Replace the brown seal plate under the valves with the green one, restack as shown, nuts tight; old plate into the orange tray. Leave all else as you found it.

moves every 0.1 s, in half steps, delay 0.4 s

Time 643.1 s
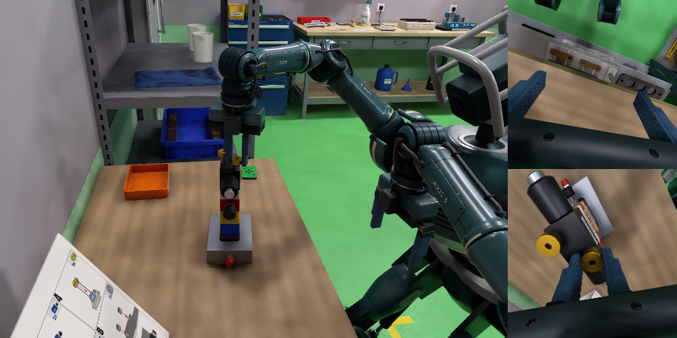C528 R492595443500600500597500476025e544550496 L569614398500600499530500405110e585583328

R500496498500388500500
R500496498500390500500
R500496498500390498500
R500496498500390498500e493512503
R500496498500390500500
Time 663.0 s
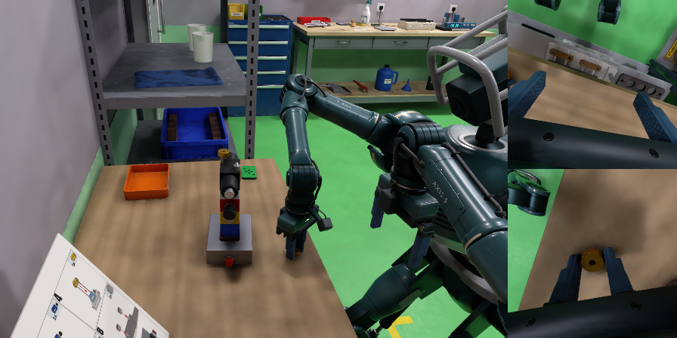C528 R528657439500600500434500425036e531575509 L569614398500600499530500405110e585583328

R494428501500520500500e519462509
R489422502502530500500
R485420504502536500500
R483420505500536500500
R479422507500536500500
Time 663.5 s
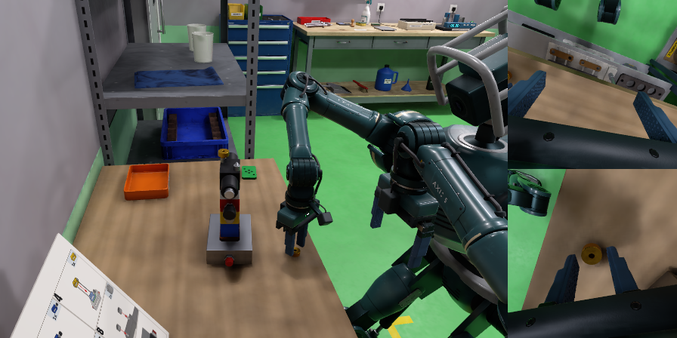C528 R528649439500600500431500428036e533570511 L569614398500600499530500405110e585583328

R477422506500536500500
R475424506500534500500e522468502
R472424508502536500500
R470426509502536500500
R466426509500536500500
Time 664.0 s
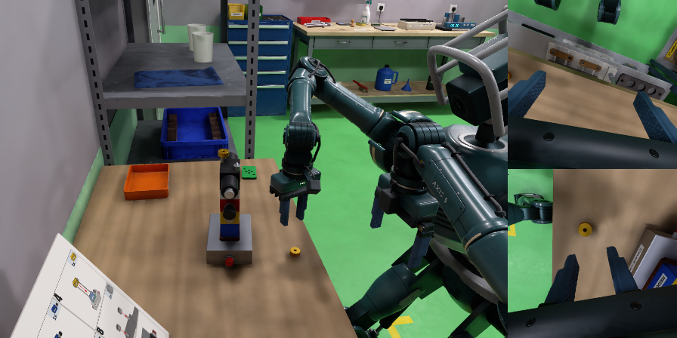C528 R523625441500600500410500457036e538562514 L569614398500600499530500405110e585583328

R460428511500536500500
R455432513500536500500
R449438516502536502500
R444444517502536500500e508482475
R438452518500536500500
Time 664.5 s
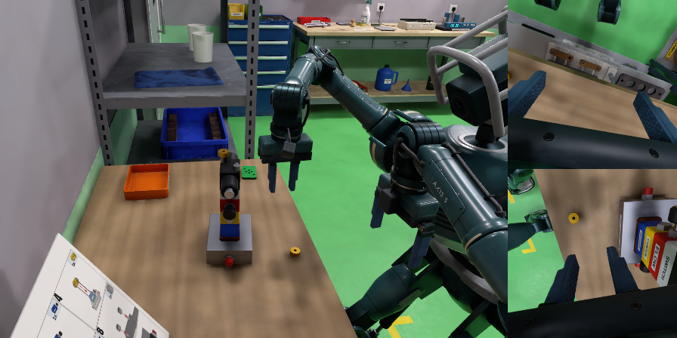C528 R514605443500600500401500489036e543555513 L569614398500600499530500405110e585583328

R432456519500536502500
R427464522502536502500
R427466522502534500500
R434472519500532500500
R442478517500534502500
